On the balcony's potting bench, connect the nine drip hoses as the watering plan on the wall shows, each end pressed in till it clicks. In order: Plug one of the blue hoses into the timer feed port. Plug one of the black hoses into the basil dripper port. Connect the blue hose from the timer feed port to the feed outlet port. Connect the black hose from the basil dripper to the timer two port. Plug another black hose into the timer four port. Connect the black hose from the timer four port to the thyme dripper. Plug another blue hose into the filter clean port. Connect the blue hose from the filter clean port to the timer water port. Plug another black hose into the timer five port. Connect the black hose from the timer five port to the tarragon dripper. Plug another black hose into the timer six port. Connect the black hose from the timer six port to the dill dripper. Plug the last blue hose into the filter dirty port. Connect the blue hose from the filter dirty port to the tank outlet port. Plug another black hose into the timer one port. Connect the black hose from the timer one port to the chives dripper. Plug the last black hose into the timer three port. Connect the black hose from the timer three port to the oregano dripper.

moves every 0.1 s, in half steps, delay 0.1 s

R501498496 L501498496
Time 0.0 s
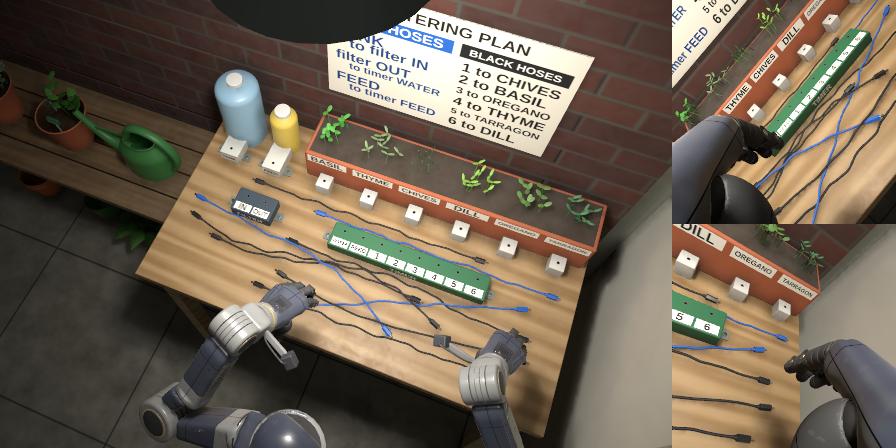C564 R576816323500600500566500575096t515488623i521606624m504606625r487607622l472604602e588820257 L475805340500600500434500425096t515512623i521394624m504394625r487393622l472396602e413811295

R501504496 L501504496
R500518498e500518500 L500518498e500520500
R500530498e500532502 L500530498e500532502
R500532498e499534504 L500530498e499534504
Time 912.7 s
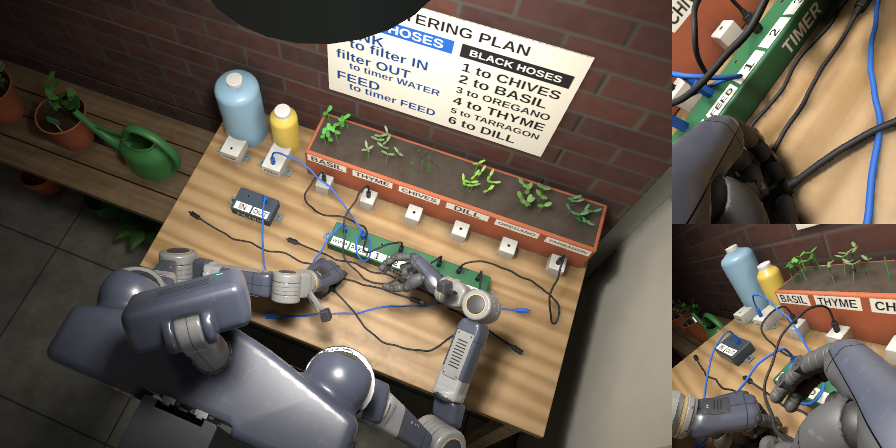C564 R525832374414551495494500600028t515525624i523568625m506569625r490540566l479539560e549837283 L492876382501600500426501433002t518465605i518440606m507457572r491460564l479461558e398846386

Li500502500m500500497
Lm500500497r500500497l500500498
R492500497 L498490498498498500500t501496498i501505499m500500497l500499498
R487502494 L499468496497494495500t501495498m500500497r500499497
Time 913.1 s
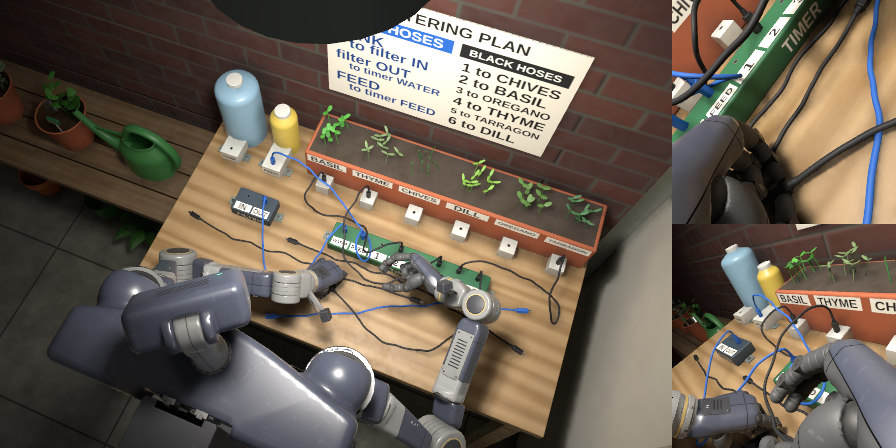C564 R525832374414551495494500600028t515525624i523568625m506569625r490540566l479539560e549837283 L492876382501600500426501433001t518464605i518440606m507456569r490460561l479461555e398846385

R485502494 L501452492496486487500i501506498m500500497l500499498
R485502494 L504448486493478479500t501494498m500500497r500499498
R485502494 L506448485492474474500m500499498l500499498
R485502494 L506450485492472474500m500499498r500499498e512510486
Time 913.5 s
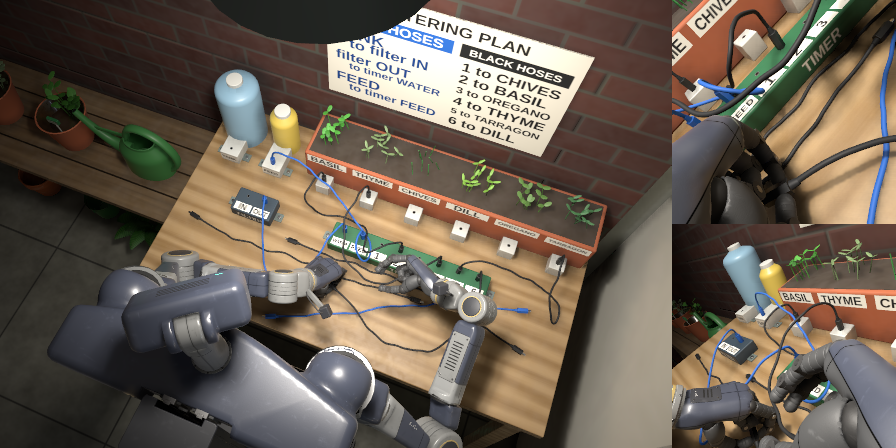C564 R523833373414551495494500600028t515525624i523568625m506569625r490540566l479539560e547839282 L493868380510599497433504426000t518464606i519442607m507456565r490459558l479460553e400848384

R485502494 L506454485491472476500m500499499l500499499
R485502494 L506460485489474476500
R485502492 L506470485491476476500t500493497r499499499l500499500
R485502492 L506482485493478479500
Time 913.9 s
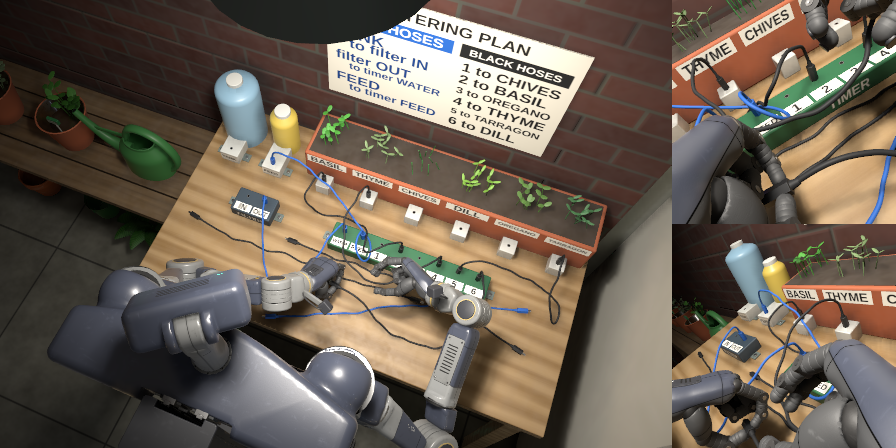C564 R520833371414551495495500600028t515525624i523568625m506569625r490540566l479539560e545840281 L496857377530595494452510413001t518464606i518442607m507455563r490458556l478459551e403850380

R485502494 L504490484493478479500
R485502494 L504492486493478479500
R485502494 L506492487491478478500
R485502494 L506492485491478478500
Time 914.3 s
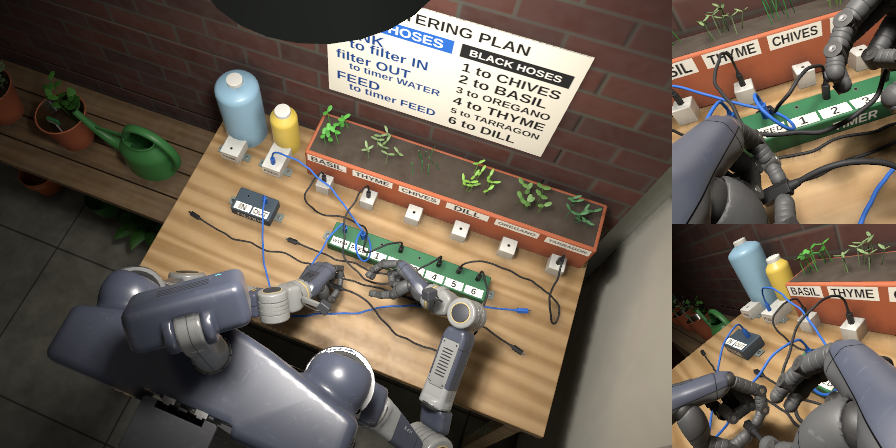C564 R517834370414551495494500600028t515525624i523568625m506569625r490540566l479539560e542842279 L498854373548588496472511405000t517464606i518441607m507455563r490457556l478458551e403854371

R485502494 L504492484493478481500e505506481
R485502494502500500500 L504492484493478481500e506506485
R485502494 L506494487493478479500e507506481
R485502492 L506494485493478479500
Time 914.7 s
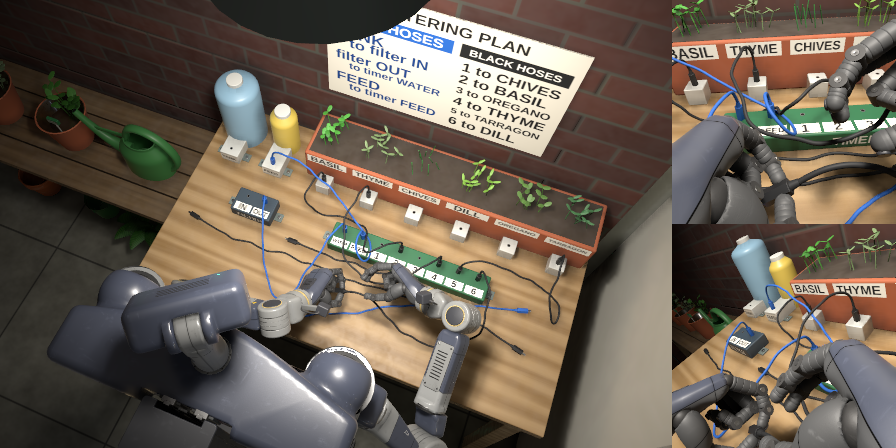C564 R515835369414551496495500600028t515525624i523568625m506569625r490540566l479539560e539843278 L500852371560580499487509401000t517464606i518441607m507455563r490457556l478458551e404856368

R485502492e491502491 L506492485493478479500
R485502494e493502491 L506492485493478479500
R485502494 L504492486493480481500
R485502494 L504494488494484485500
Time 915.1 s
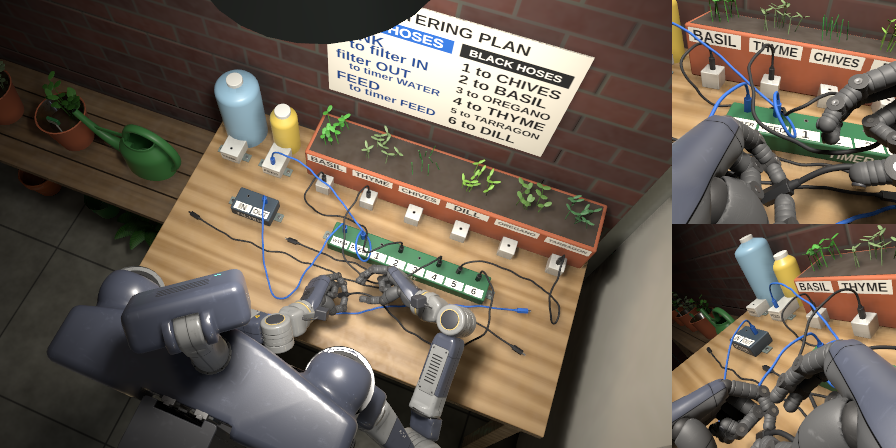C564 R512835367414551496495499600028t515525624i523568625m506569625r490540566l479539560e537844277 L503850368572570507506504400000t517464606i518441607m507455563r490457556l478458551e407857365

L501496492495490491500
L498498498499496496500
L498500500
hold
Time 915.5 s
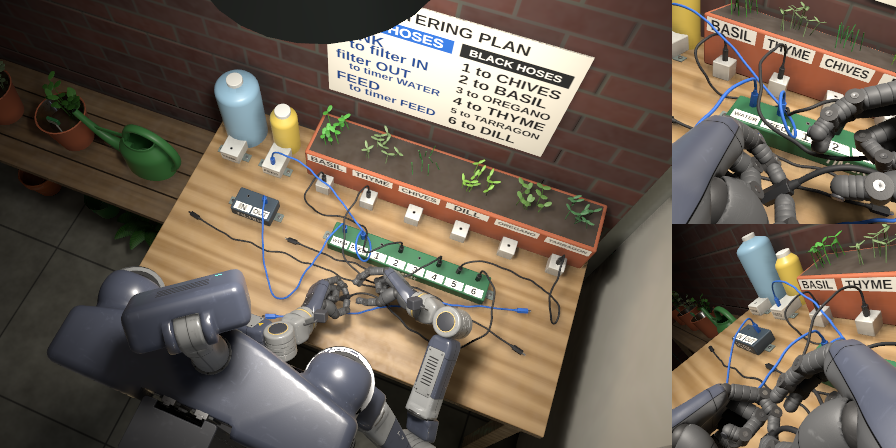C564 R510836367414551496495499600028t515525624i523568625m506569625r490540566l479539560e536845276 L504849367576564511514500401000t517464606i518441607m507455563r490457556l478458551e409857364

hold
hold
R490510498501500496500t500502500m500499500
R486518500499500492500t500506499i500498500m500497499r500500499l500500499
R484520500499500492500t500503500i500497500m500496500r500500501l501500500
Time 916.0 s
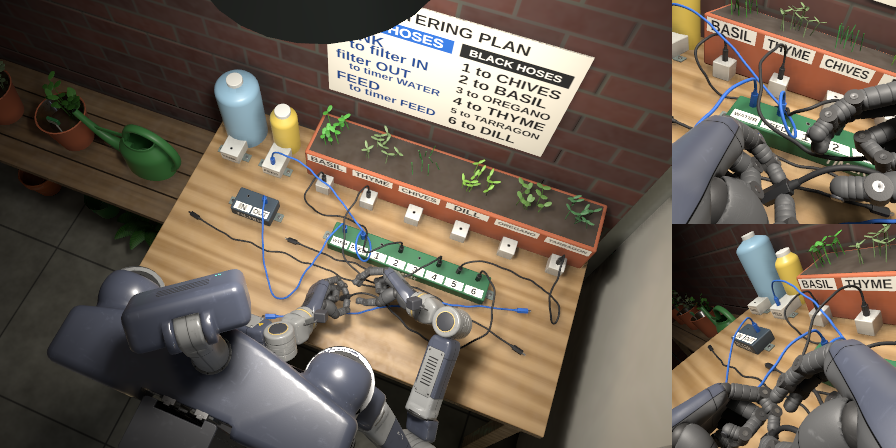C564 R509838367415553496494499600027t515526624i523568625m506568625r490540566l479539560e535846276 L504849367576564511514500401000t517464606i518441607m507455563r490457556l478458551e409857364

R484520500499500492500t500503500i500499500m500498500r499500500
R484520500499498492500t500507498i500497499m500497499r500500498l500500498
R486518498499498492500t500501500i500499500m500499500r500500499l499500500
R490512498t500498500r500500501l500500501
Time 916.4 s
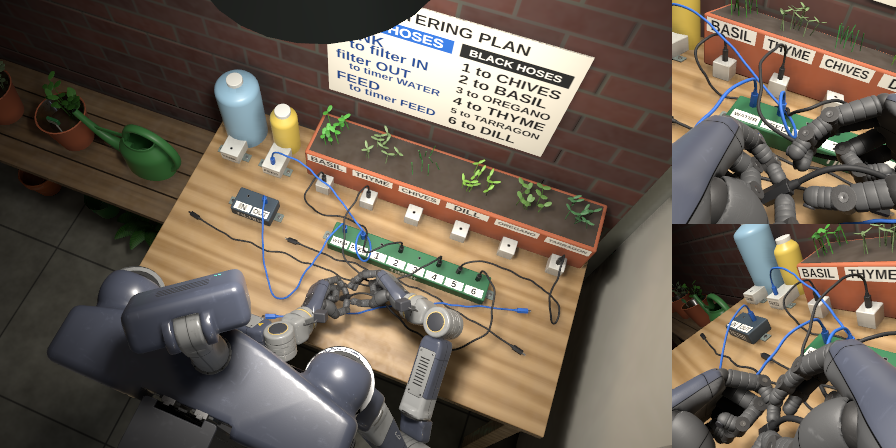C564 R507842367418557495494500600019t515531624i523566625m506565625r490540566l479539559e533847276 L504849367576564511514500401000t517464606i518441607m507455563r490457556l478458551e409857364

R494502499500500498500m500501501
Rr500500501l501500500
hold
Lt502494497
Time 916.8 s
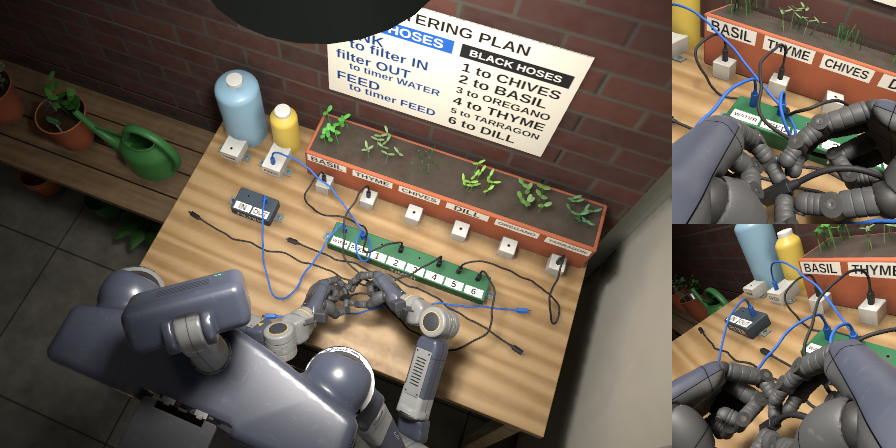C564 R506843367419559494494501600021t515530624i523565625m506565625r490540566l479539560e532847276 L504849367576564511514500401000t517464606i518441607m507455563r490457556l478458551e409857364

hold
R498500500
R500502500
Rt500499501
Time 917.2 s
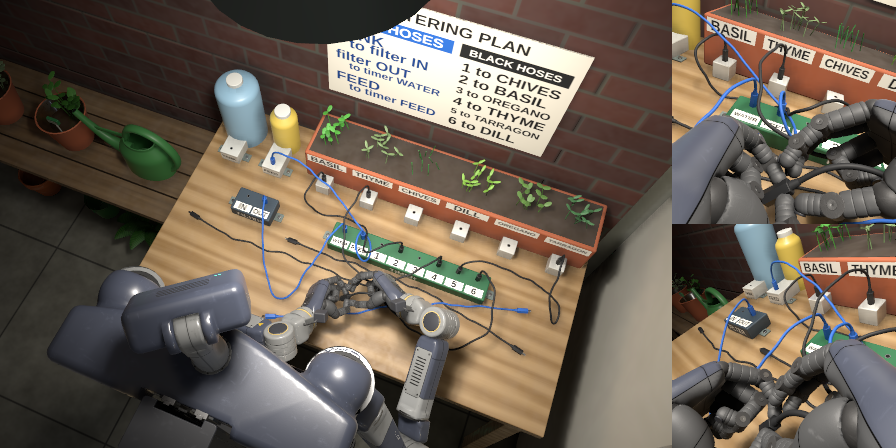C564 R506843367419559494493501600021t515529624i523565625m506565626r490540566l479539559e532847276 L504849367576564511514500401000t518464606i518442607m507455563r490457556l478458551e409857364

hold
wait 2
Rt500505500i500496500m500495500
Rt500506500
Rt500506500i500495500m500494500
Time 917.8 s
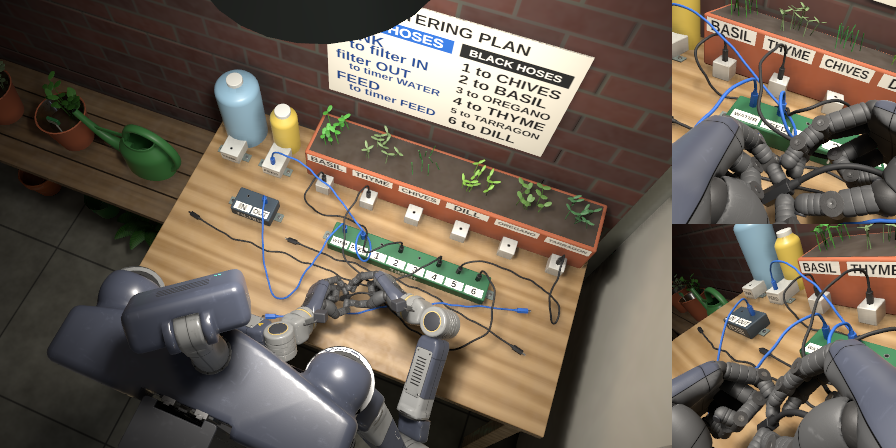C564 R506844367419559494493501600018t515530625i524563625m506562626r490540566l479539559e532847276 L504849367576564511514500401000t518464606i518441607m507455563r490457556l478458551e409857364

Rt500507499i500495500m500495499 L498498498
Ri500495500m500496500
Ri500499499m500498499
Rt500508498i500498499m500497499r500500497l500500498
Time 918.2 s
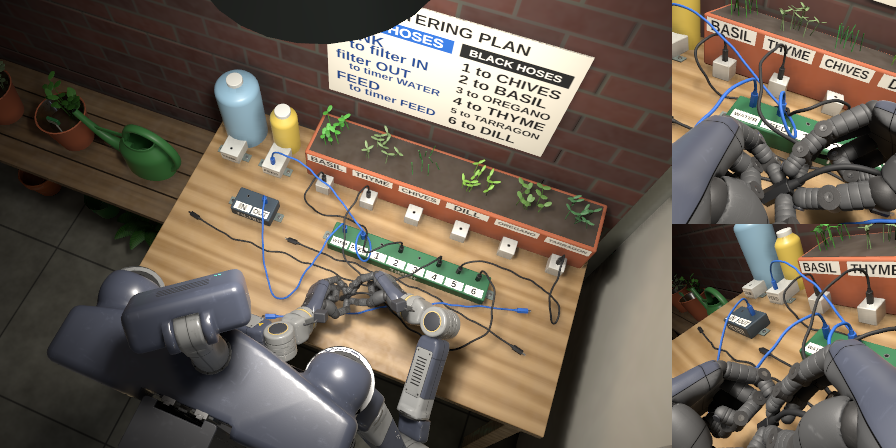C564 R506844367419559494493501600007t516535625i524557625m506556625r490540566l479539559e532847276 L504849367576564511514500401000t517463606i518441607m507455563r490457556l478458551e409857364

Rt500503499i500499500m500499500r500500499l500501500
Rt500506498i500497500m500498499r500500498l500500499
Rr500500497l500500498
Rm500498499l501500497
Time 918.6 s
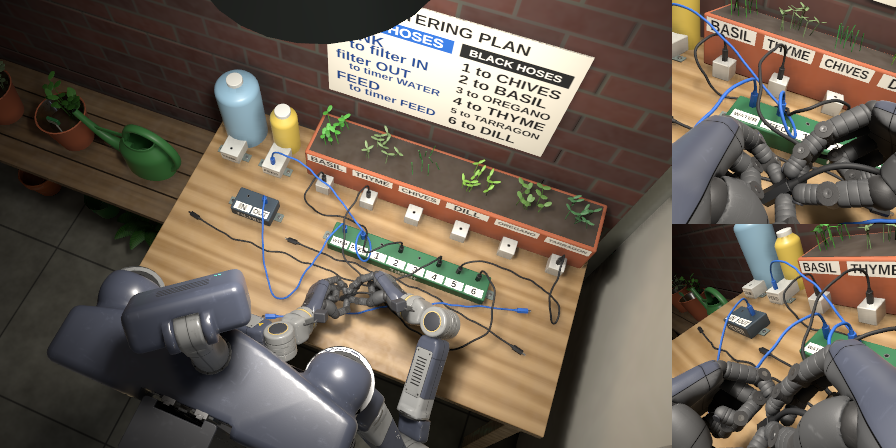C564 R506844367419559494493501600002t516538624i524555625m506554624r490540564l479539558e532847276 L504849367576564511514500401000t517463606i518441607m507455563r490457556l478458551e409857364

Rr500500497
Rr500501497l501501498
Rl500500498
Rt500505499l500501498
Rt500504499r500501498 Lt502496498i501504498
Rl500501499 Lt500499499i500502499
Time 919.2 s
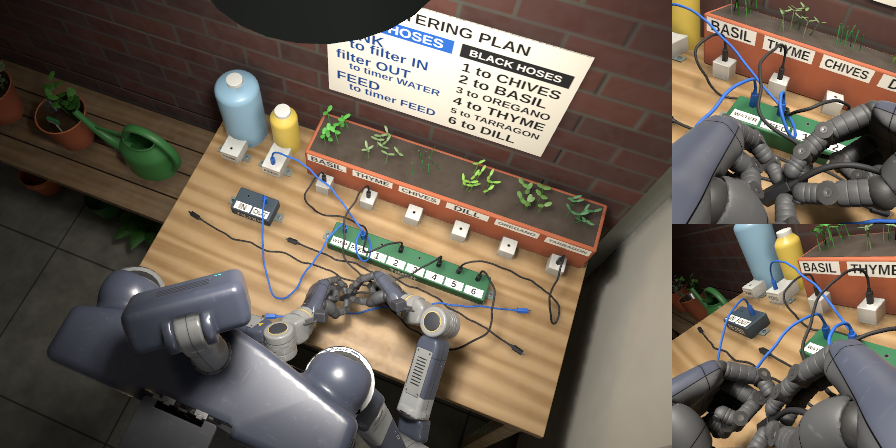C564 R506844367419559494493501600001t516538624i524555625m506554624r490541560l479540554e532847276 L504849367576564511514500401000t518463606i518441607m507455563r490457556l478458551e409857364

Lt500501500i500499500
Rm500499500r500501500 Lt500502500i500498500
Lt500503500i500497500
Rr500500501l500500501 Lt500505500i499496500
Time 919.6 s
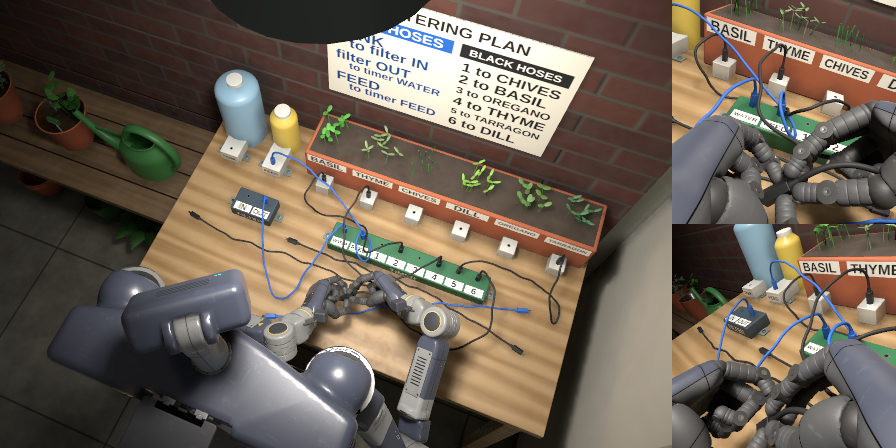C564 R506844367419559494493501600001t516539624i524555625m506554624r490542558l478541553e532847276 L504849367576564511514500401003t517465606i518439607m507455563r490457556l478458551e409857364

Rt500502500 Lt499514501i498488500m500501505r500500503l501502503
Lt499514501i498487500m500502507r500501503l500501503
R498498498r500500501l501499501 Lt499511501m500502508r500502507l501502506
Rt500502499i500498500m500499500 Lm500500506r500501503l500501504
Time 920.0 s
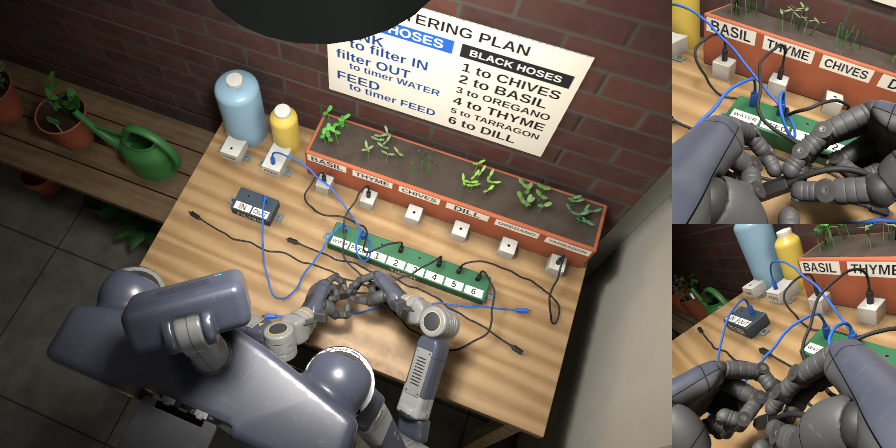C564 R506844367419559494494501600000t515540624i524555625m506553624r490542559l478541554e532847276 L504849367576564511514500401020t516477606i517429607m507457567r490458558l478459553e409857364

Ri500499500 Lm500499505r500500502l500500503
Rt500501499r500500501l500500501 Lr500500502l500500502
Rt500501500r500499502 Ll501501502
Rm500501500l500500501 Lm499500501r500500502l501501502
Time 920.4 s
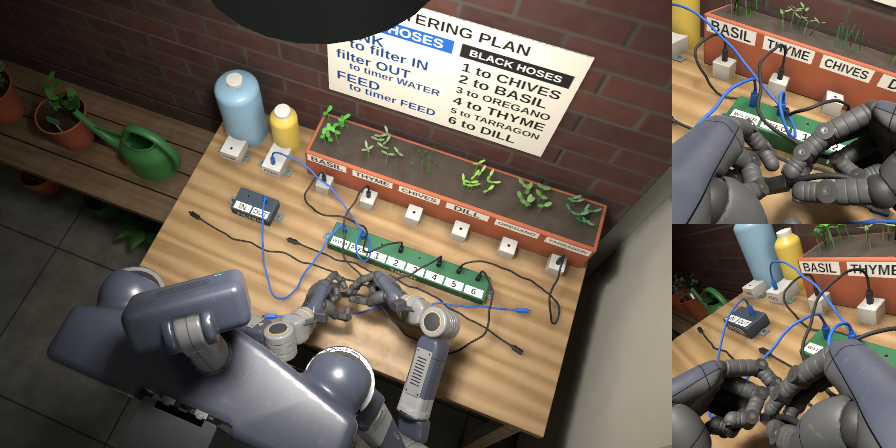C564 R506844367419559494494501600000t515540624i524554625m506553624r490541560l479540555e532847276 L504849367576564511514500401026t516481607i516424607m507456574r490459562l478460558e409857364

R498496500t500501500r499500502l500499501 Lr500500502
R500492498500502498500l500499501 Lr500500502
R509490497498504498500t500499500m500500501r500500501l500500501
R531486497494512497500r500500501
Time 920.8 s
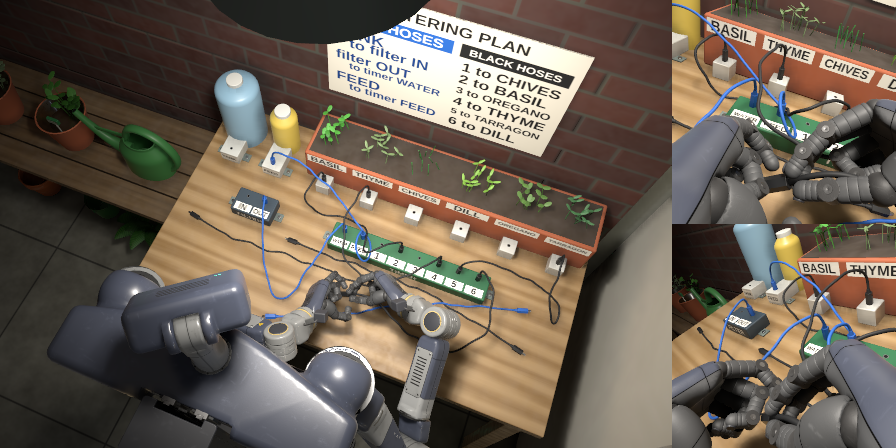C564 R506843367420559495494501600000t515540624i524555625m506553624r490541563l478539556e532847275 L504849367576564511514500401026t516482607i516424607m506457575r490459565l479461559e409857364

R552480494491522495500l501500501
R568472492489528492500t500499500i500501500m500503500r500500502l500500502e530470478 Lm500500499
R578468492487532492500r500500502e536462477
R580468492485534490500l500500502e538460479
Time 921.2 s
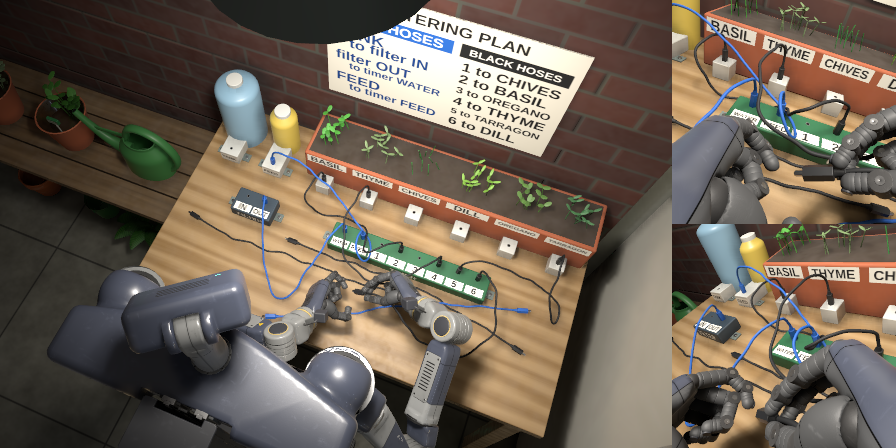C564 R518839366422562503509507599001t515538624i524555625m506554625r490541564l479539558e537843273 L504849367576564511514500401026t516482607i516424607m506456575r490459566l479461560e409857364

R578468492485534490500r500499501e537460483
R576470495485534492500e536460487
R573472499487534492500e534458491
R568476506487532490500m500499500
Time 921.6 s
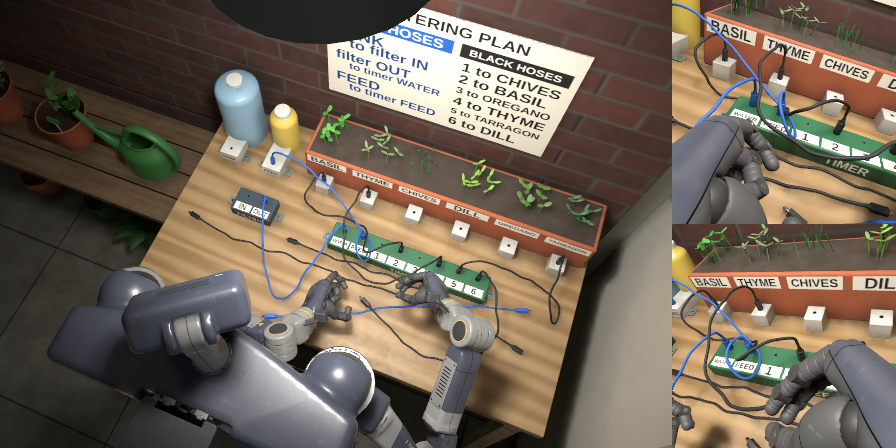C564 R536832365429569515535516592003t515538624i524555625m506556625r490540566l478539560e545834269 L504849367576564511514500401026t516482607i516424607m506456574r490459566l479461560e409857364

R561480511485532490500
R554484518485534490500
R551488524487534490500
R546492529487534490500
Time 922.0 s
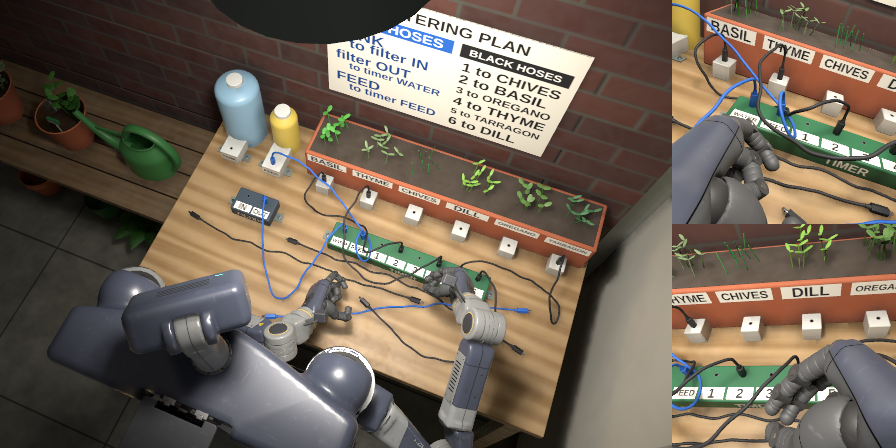C564 R551828369440576524559522578003t515538624i524555625m506555625r490540566l478539560e553824269 L504849367576564511514500401026t516482607i516424607m506456574r490459566l479461560e409857364

R542492533485534490500e540454526 L496496499
R542494533485534490500e540450532 L487480506500506502500
R542494533487534490500e536452540 L483462518502512502500
R539494534487534492500 L508454540503520505500
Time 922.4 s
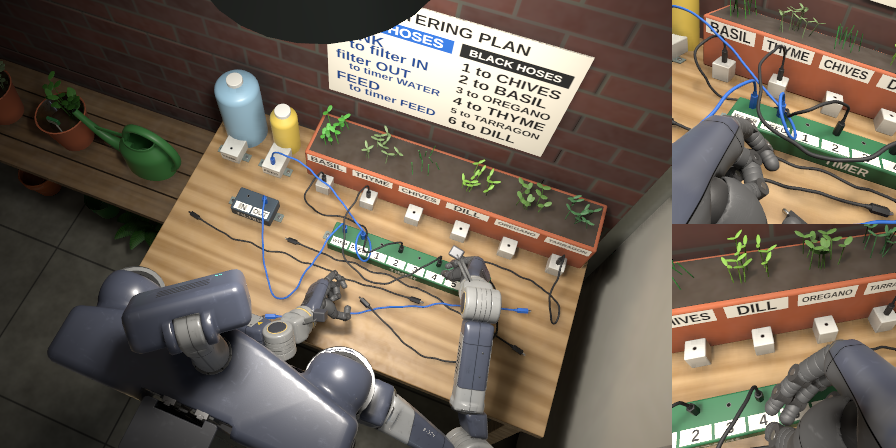C564 R562827376453583530578524558003t515538624i524555625m506555625r490540566l478539560e562814275 L503847367576565510512500401026t516482607i516424607m506456574r490459566l479461560e408857364

R539494536485534492500 L538452558505530507500
R541496537485534490500 L549454564505534507500e519464574
R539498538485534490500 L545462564505534507500e511460571
R530500539485532490500 L538474558505534507500e499466559
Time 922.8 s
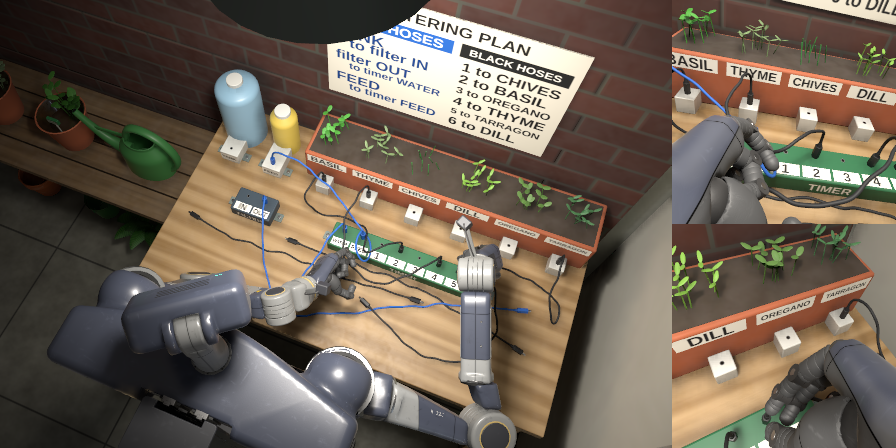C564 R572826385466589531592523533003t515538624i524555625m506555625r490540566l478539560e569805287 L509838378573568496492503400026t516482607i516424607m506456574r490459566l479461560e411852375

R522504544487532490500 L530486553505536507500e492470549
R515512549487534490500 L525498550505536507500e485472542
R508518556485534490500 L523506548505534507500e484472538
R499524561485534490500 L521510548505534507500e486470538
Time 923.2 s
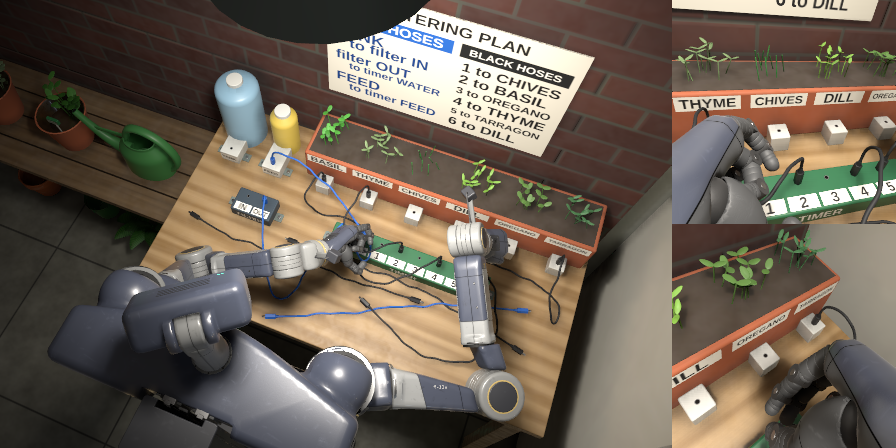C564 R579828395481594528598518506003t515538624i524555625m506555625r490540566l478539560e572797303 L517835390565573480465506406026t516482607i516424607m506456574r490459566l479461560e410845387

R494530564485534490500 L519512545505534507500e490468539
R492532568485534490500 L519512545505534507500e496464538
R488536567487532490500 L521512546505534507500e502460537
R487546557489528492500 L521512546505534507500e511456536
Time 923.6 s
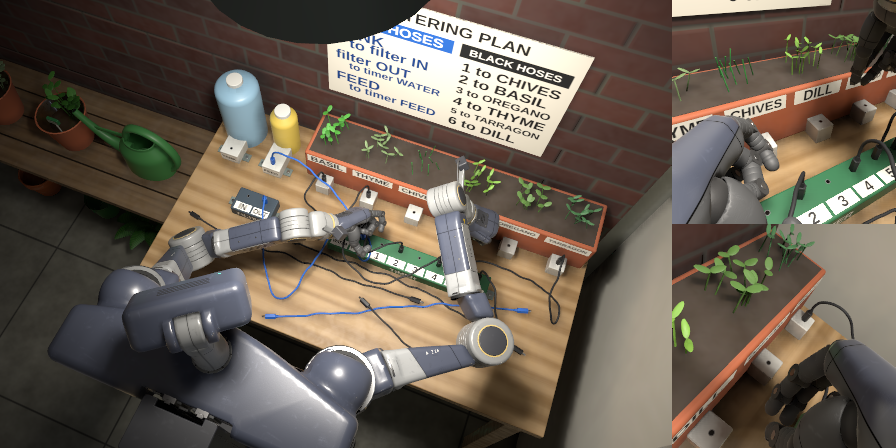C564 R579835409494598520597510478003t515538624i524555625m506555625r490540566l478539560e568794328 L521838400554577467442506419026t516482607i516424607m506456574r490459566l479461560e408837395

R489556543491522493500 L520510543505532507500e518458531
R494554523495512495500 L517508533505526505500e519466523
R497546506 L513504522504520503500
R498526498 L504502511502512502500
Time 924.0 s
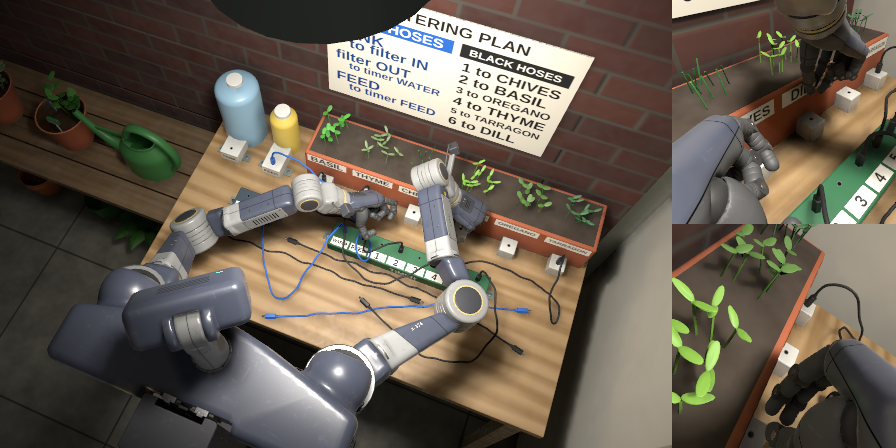C564 R578847419502599513593503462003t515538624i524555625m506555625r490540566l478539560e559797344 L525840409541581458424505435026t516482607i516424607m506456574r490459566l479461560e411828402

hold
hold
hold
hold
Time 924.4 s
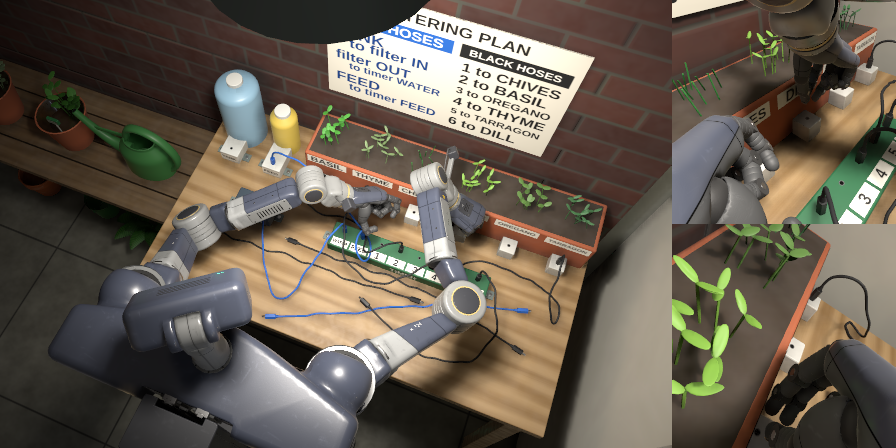C564 R578850419502599514592503462003t515538624i524555625m506555625r490540566l478539560e558798344 L526841411538582457420505440026t516482607i516424607m506456574r490459566l479461560e412826403

hold
R490482488506492503500t500491500i500509500m500510500 L496498489504500501500t501492499i501508500
R481464479509480507500t500487500i500513500m500513500 L493496481508500503500t500497500i500501500
R478452470513474508500t500489500 L490494472509502507500t500498499i500502499m501500498r500500498l500499498
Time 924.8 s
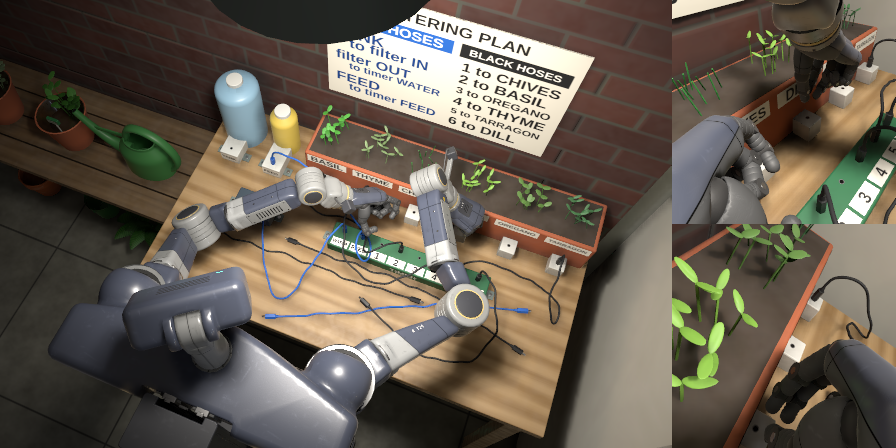C564 R576847417498599517595507469017t515531624i524563625m506563625r490540566l478539560e562798339 L526841409537583459421506440020t517477607i517429607m506456574r490459566l479461560e412827403

R475448468515470510500e532490438 L489494468509504507500t501497500i501505500m501500500r500501501l501500500
R472450469514468512500e528490435 L487494466511504508500t501494500i500504501m500500501l500500501
R474456472515468510500 L487494466513502510500t500497500i500504501
R474466472515468510500 L487494466513502510500t500498500i500503500
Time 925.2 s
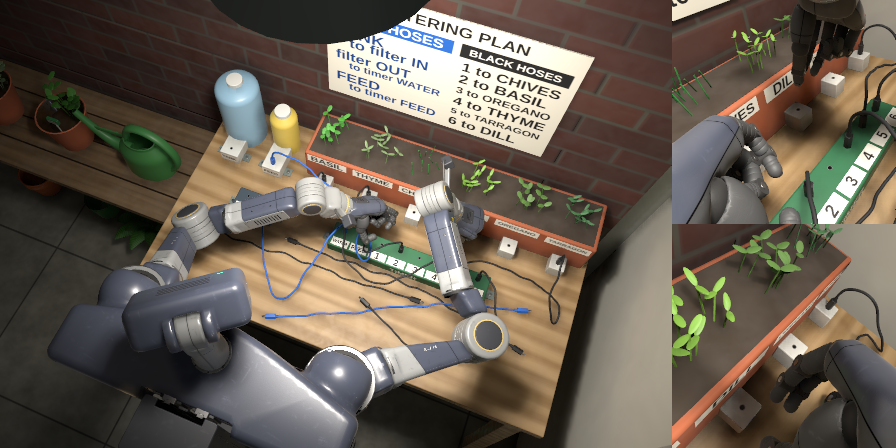C564 R571837412487596525598516490028t515525624i524568625m506568625r490540566l478539560e567797328 L523840403531588464419505442015t517474607i517432608m506457574r490460566l479461560e412825404

R474474470515468510500 L485494463513504510500t500499500
R472482469514468512500 L485494463513504510500t500498500
R472490471512468512500 L487494464513504510500t500501499i500502499r500500499l501500499
R474496472515468510500e501526441 L488494462513504510500t500500499i500503499m500500497r500500497l501500497e513482508
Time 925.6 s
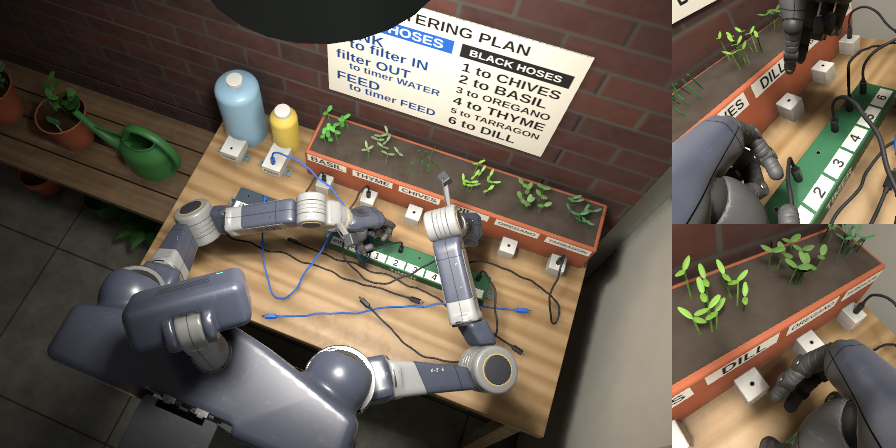C564 R565832405472591531596524517028t515525624i524568625m506568625r490540566l478539560e570800313 L521839396523593473417504444012t517472606i517434608m506457574r490460566l478461560e414823405

R474500472515468510500 L485494463513504510500i500501500m501500500r500499500l501500500e515480508
R474500472515470510500 L485496465513504510500t500498500i500502500m500500498r500499499l500500499e516484504
R474500472515470510500 L487498464511504510500i500499501m500500502r500500501l500500501e518484503
R472500471515468510500 L488500462513502508500r500500501
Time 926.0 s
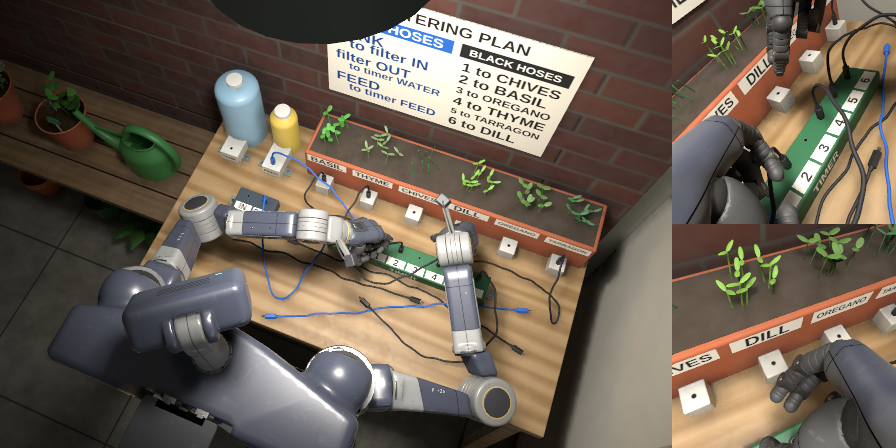C564 R559832399458585532587527541028t515525624i524568625m506568625r490540566l478539560e570807300 L518838388515597481415503447010t517472606i518436607m506457573r490460565l479461559e417819406

R472500471514468512500 L485504463513502510500i500499500l500500501
R474500472514468512500 L485510463513504510500
R474500474515468510500 L487516464513504510500
R472500473515468510500 L487524466511504508500
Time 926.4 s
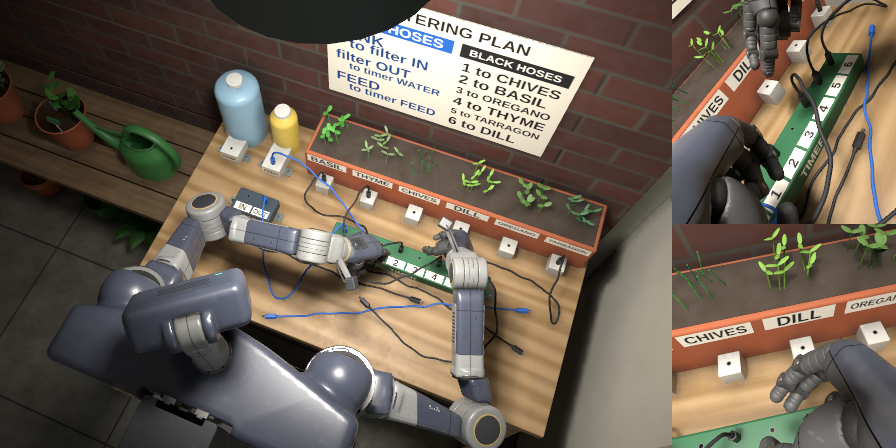C564 R552832392442576528569528567028t515525624i524568625m506568625r490540566l478539560e564818288 L515841380507599492414502449010t517471606i518435608m506457574r490460566l478461560e423817406

R472500473513468510500 L488532472509502507500
R474500474513468510500 L489538476507502507500e509506495
R474502474515468510500 L493540483505502505500e503510494
R472502473515468510500 L494542487504502503500e499514494
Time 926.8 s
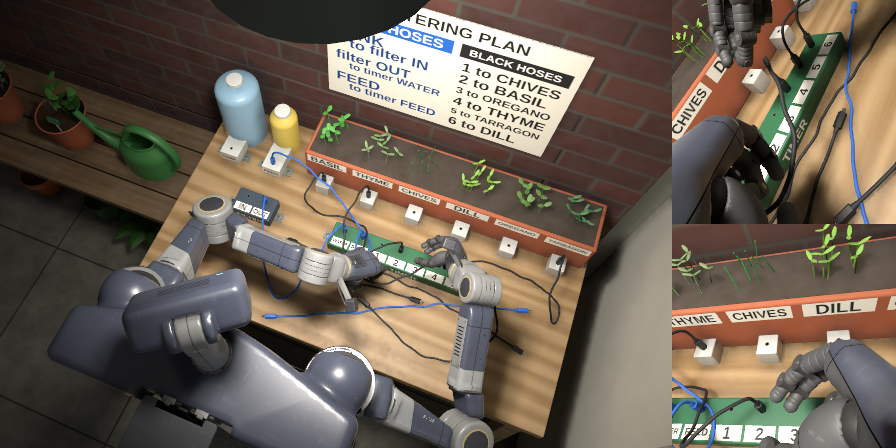C564 R546832386430568520548525584028t515525624i524568625m506568625r490540566l478539560e559825283 L513849375502600497413500451010t517471606i518435608m506457574r490460566l478461560e425818404

R472500473515468510500 L496542489504500503500
R472500473515468510500 L495540493
R474500474515468510500e486516500 L495540493502500500500
R472500473515468510500e490512502 L497540495
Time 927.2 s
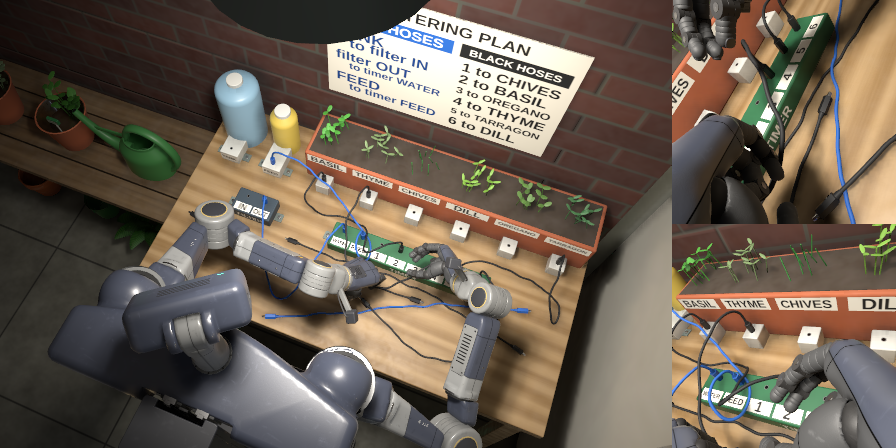C564 R540832380421560509524518595028t515525624i524568625m506568625r490540566l478539560e555830282 L513859373500600499413500451010t517471606i518435608m506457574r490460566l478461560e424822402

R471500475513468510500 L496538497
R471500475513468510500 L496534497
R471500475515470510500 L496530497502502500500
R475500478513476510500 L498524500
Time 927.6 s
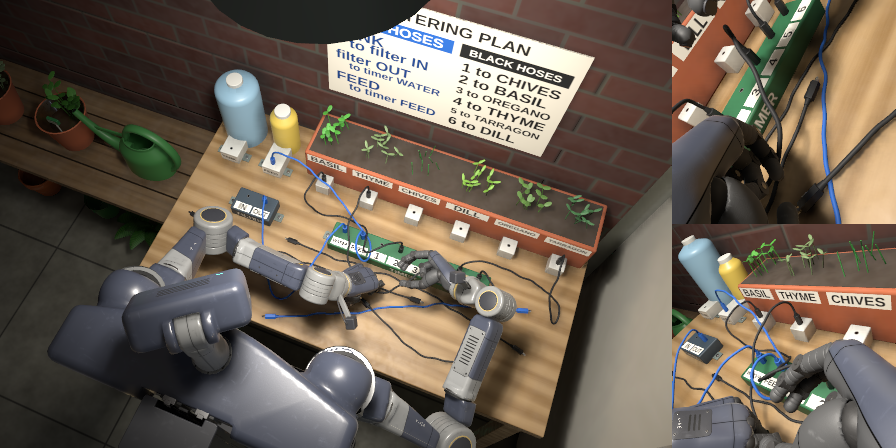C564 R535832375416554497502509600028t515525624i524568625m506568625r490540566l478539560e553833283 L513866373500600500413500451010t517471606i518435608m506457574r490460566l478461560e422825401

R480500485507480507500 L498518500500500500500
R489500492504488503500
hold
hold
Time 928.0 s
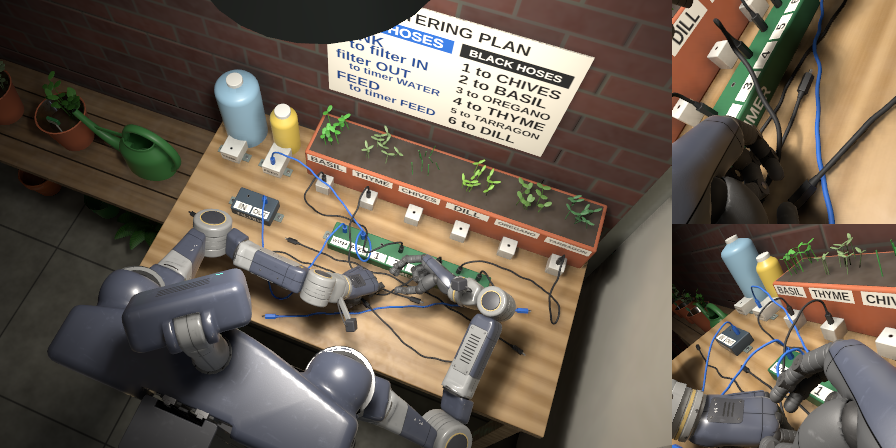C564 R532832372415551489490504599028t515525624i524568625m506568625r490540566l478539560e552835285 L513869373500600500413500451010t517471606i518435608m506457574r490460566l478461560e422827400

L498510500500496500500
L498520500500492500500
L496524499e501506496
L496522499500496500500
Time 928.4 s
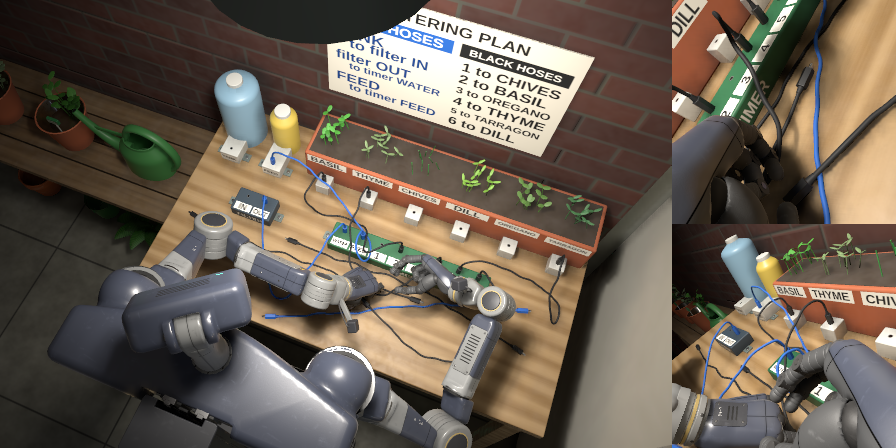C564 R532832372415551489490504599028t515525624i524568625m506568625r490540566l478539560e552835285 L513872373500600500414500448010t517471606i518435608m506457574r490460566l478461560e422828399

L498518500
L498516498
hold
hold
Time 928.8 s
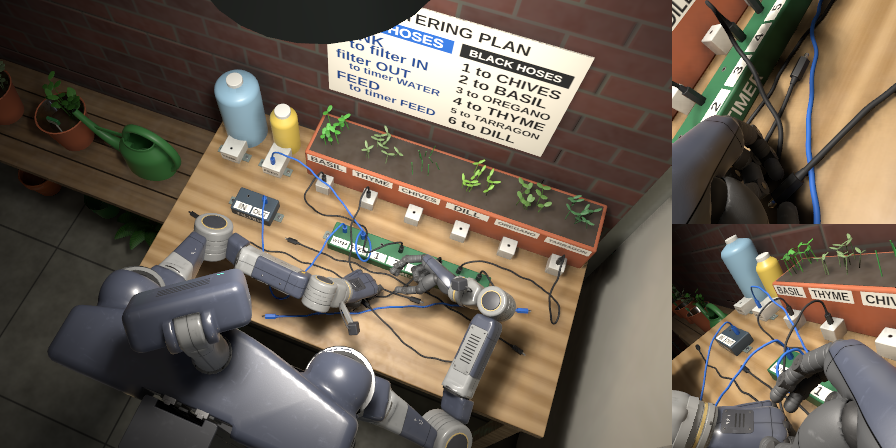C564 R532832372415551489490504599028t515525624i524568625m506568625r490540566l478539560e552835285 L513876373500600500415500447010t517471606i518435607m506457574r490460566l478461560e421830399

hold
Lt500496501i500504501
hold
Lt501496500i501505500
Li501506500
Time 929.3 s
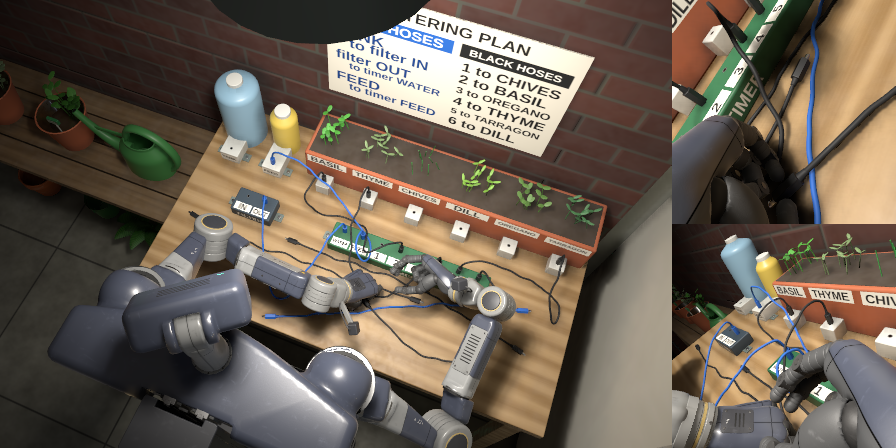C564 R532832372415551489490504599028t515525624i524568625m506568625r490540566l478539560e552835285 L513876373500600500415500447006t517467607i518437608m506457574r490460566l478461560e421830399

hold
Lt500499500i500503499
Lt500498500i500500499
Lt500501500i500501499
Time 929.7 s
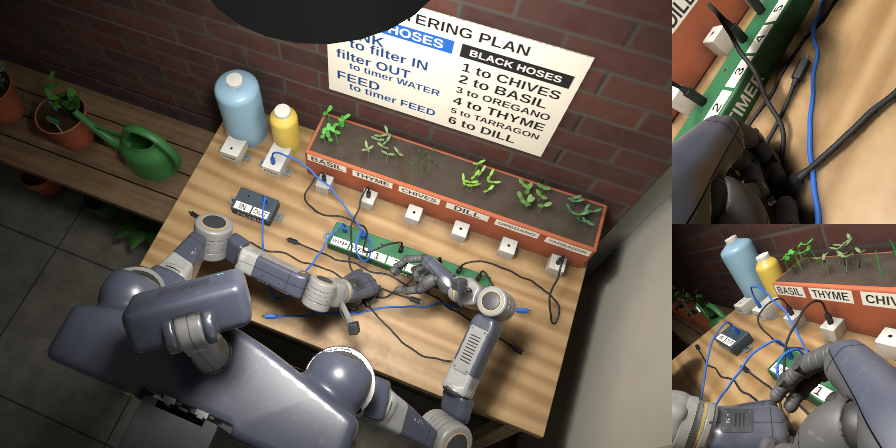C564 R532832372415551489490504599028t515525624i524568625m506568625r490540566l478539560e552835285 L513876373500600500415500447003t518466606i518439608m506457574r490460566l478461560e421830399

Lt500500499i501504499m500500499r500500499l500500499
L496504497t500499498i501506498m500500497r500500497l501500497
hold
Lt500498499m500500497r500500497l501499497
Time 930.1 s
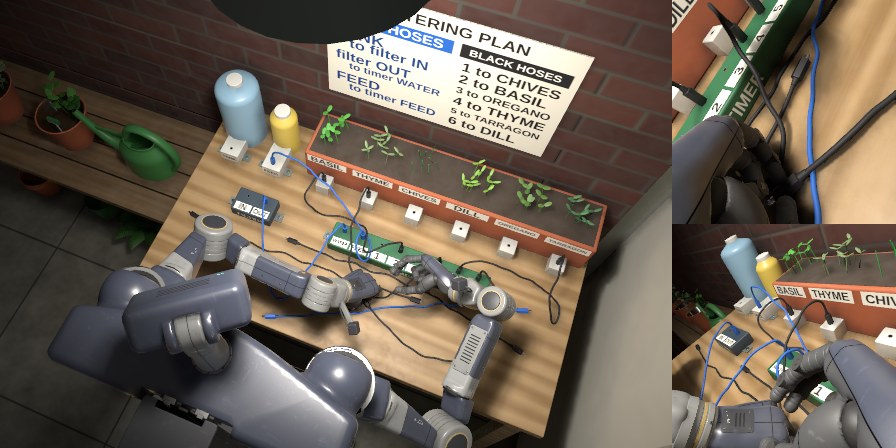C564 R532832372415551489490504599028t515525624i524568625m506568625r490540566l478539560e552835285 L513876373500600500415500447002t518466605i518440607m506457572r490460564l479461558e421830399

Lm500500497r500500497l501500498
Lm500500497l500500498
Lm500500497r500500497l500500498
R496498497 L494500497500500500500t501497499i501505499m500500497l500499498
